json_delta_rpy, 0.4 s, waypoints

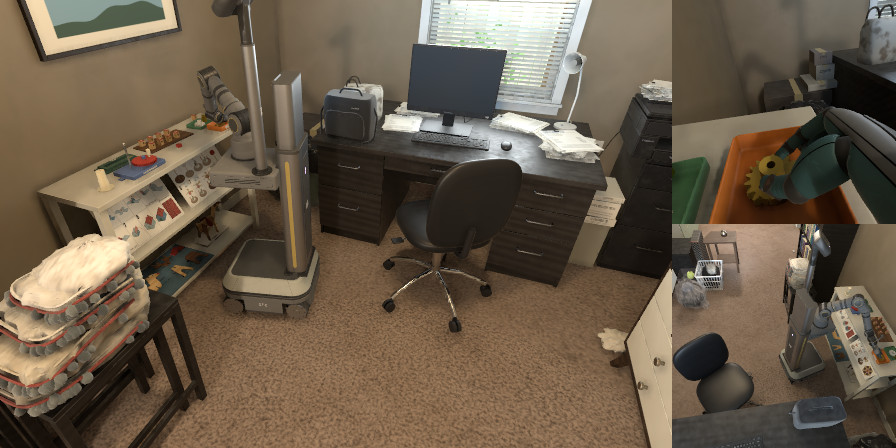R 379 -483 833, 58 -51 -63, -66 -75 0, 13, tips 13 22 105, 12 56 106, 6 38 53. Base. Camera -591 1682 1644, 11 -82 -56, -99 -13 0

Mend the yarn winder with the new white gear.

{"arm": {"position": {"x": -0.5, "y": 5.8, "z": 35.4}, "rotation": {"roll": 0.0, "pitch": -0.1, "yaw": -0.5}, "grip": 0.29, "thumb": {"thumb_x": -0.1, "thumb_y": -6.8, "thumb_z": 0.0}, "index": {"index_x": 0.0, "index_y": 8.5, "index_z": 0.0}, "middle": {"middle_x": 0.0, "middle_y": -1.4, "middle_z": 7.4}}, "base": {"forward": 0.0, "left": -0.2, "turn_left": 0.0}}
